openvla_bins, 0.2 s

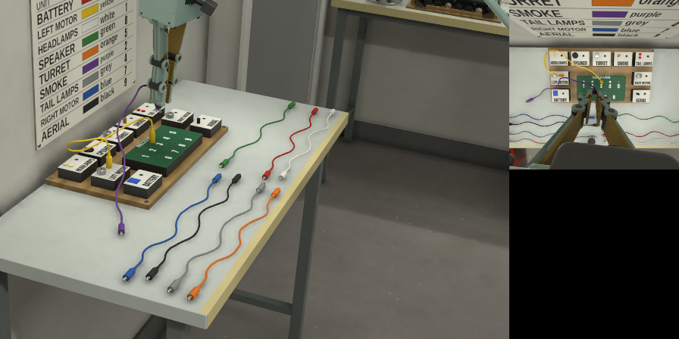R -188 -156 1705, -17 86 48, 45 -37 81, 10. Camera 1577, 8 -89 -44

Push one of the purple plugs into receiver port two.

123 132 128 141 156 166 0
